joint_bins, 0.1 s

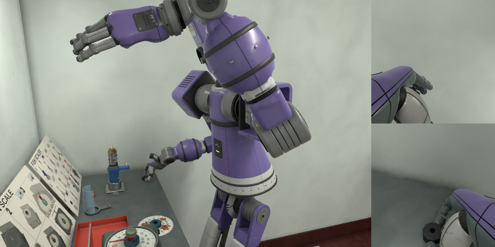R joints -32 11 28 114 -14 -51 107, 177 -493 -3, 49 -7 -87, -15 -99 -1, 17, tips 17 23 107, 17 67 108, 6 43 74, -10 40 66. L joints 98 56 -30 91 -95 78 -101, 507 246 677, 32 -86 -40, -93 -36 3, 96, tips 15 12 123, 21 -106 124, 4 -106 125, -13 -107 122. Torso joints 528. Base. Camera 638 832 648, -46 -85 -24, -88 48 -1

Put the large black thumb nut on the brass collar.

128 128 128 128 128 128 128 33 128 127 128 128 128 128 128 128 128 128 128 128 128 128 128 128 128 128 128 255 128 128 128 128 128 128 128 128 128 128 128 128 128 128 128 128
